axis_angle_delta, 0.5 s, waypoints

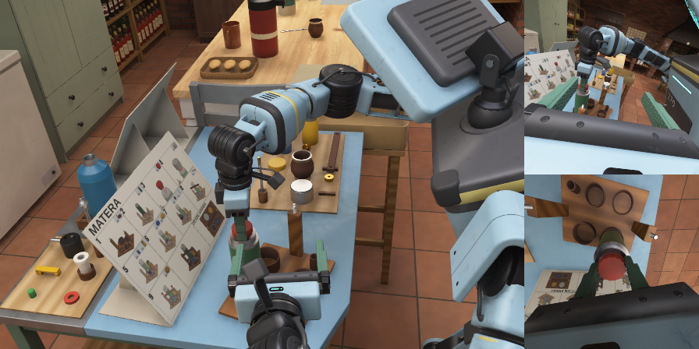R 553 51 214, 0 0 -100, -25 97 0, 44. L 406 281 384, 21 -98 -7, -98 -21 5, 110. Base. Camera 254 812 909, 25 -78 -57, -96 -25 -8

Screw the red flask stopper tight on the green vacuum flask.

right position: 0.0 0.0 -0.4; rotation: 0.00 0.00 -1.00 24.8; gripper: 3.4
